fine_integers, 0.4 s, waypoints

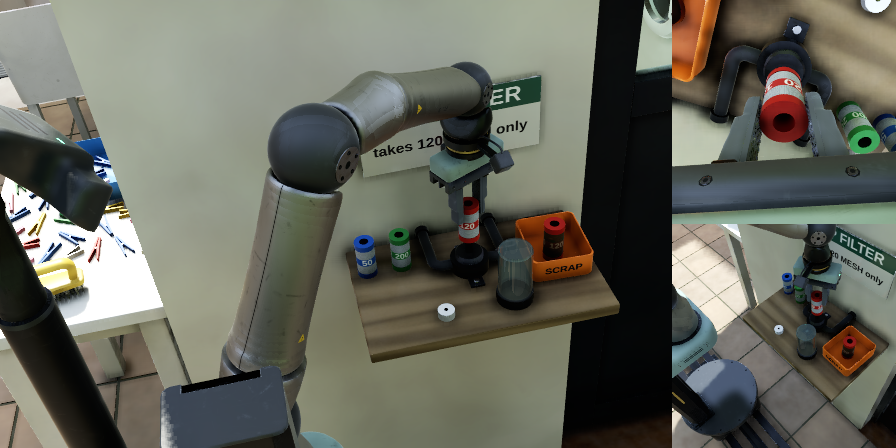R 356 -376 123, 0 0 -100, -41 91 0, 33. Camera -626 -105 952, 77 -5 -63, -16 -98 -13
35618,-37570,12307,-6597,30667,30,3312

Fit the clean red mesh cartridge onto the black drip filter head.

35617,-37569,9107,-6604,30663,16,2819
